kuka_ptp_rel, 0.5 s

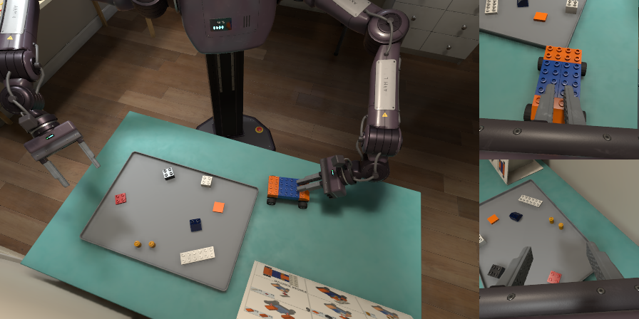R joints 54 107 -66 107 -27 25 -103, 490 -462 204, 67 38 -64, 49 -87 0, 72. L joints 86 32 -114 56 -42 60 -153, 576 123 67, -18 -77 -61, -97 25 -3, 12. Torso joints 680. Base. Camera 883 -130 807, -50 10 -86, 20 98 0

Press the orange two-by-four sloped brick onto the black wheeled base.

R: PTP_REL {A1 0.22, A2 1.13, A3 -0.83, A4 0.67, A5 1.04, A6 0.46, A7 0.09}
L: PTP_REL {A1 4.97, A2 1.75, A3 -0.27, A4 4.95, A5 -2.65, A6 -1.45, A7 0.99}
L: GRIP(12.2)
SET_torso({t1 0.9})
